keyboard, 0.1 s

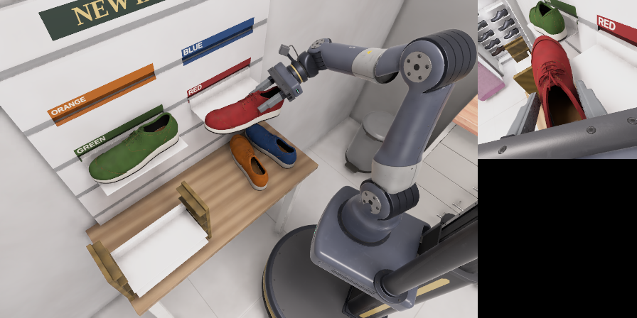R 79 622 659, -79 50 -35, -39 3 92, 54. Base. Camera 1006, 3 81 58, 100 -4 0

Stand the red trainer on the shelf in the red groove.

> a5 r7 w21 i1 q3 l1 x10
